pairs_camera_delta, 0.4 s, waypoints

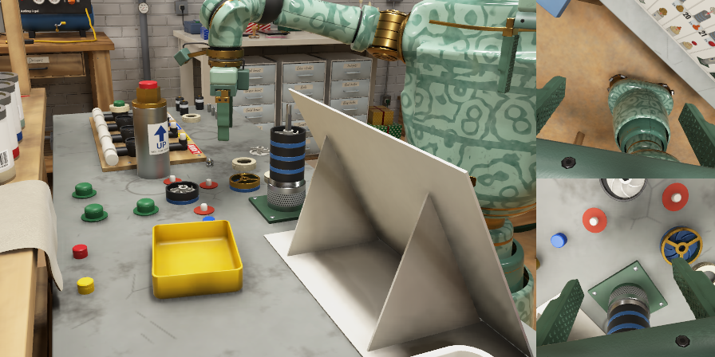R -83 -100 1016, -3 94 35, 0 -35 94, 86. L 364 -113 661, -1 93 36, -76 -24 61, 110. Base. Camera 430, 1 -93 -36

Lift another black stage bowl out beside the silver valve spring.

R: position x=+103 y=-34 z=-35 rotation rx=-0.2 ry=+7.0 rz=+2.0 | L: position x=+0 y=+0 z=+0 rotation rx=-0.1 ry=+0.0 rz=+0.1 | base forward=+0 left=+0 turn_left=+0.0
